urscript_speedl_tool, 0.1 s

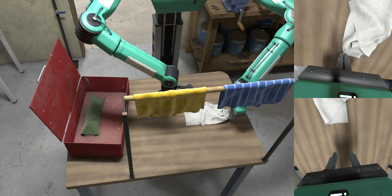R 95 975 754, 1 100 -1, 14 -1 -99, 41. L 422 1053 755, 1 100 -1, -14 1 99, 2. Base. Camera 1091, 0 77 64, 100 0 0

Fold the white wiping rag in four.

speedl(in_tool([0.029, 0.004, 0.020, 0.00, 0.00, 0.00]), a=5) # right
rq_move(161) # right
speedl(in_tool([0.000, 0.000, 0.000, 0.00, 0.00, 0.00]), a=5) # left
rq_move(252) # left
set_base([0.000, 0.000, 0.00])
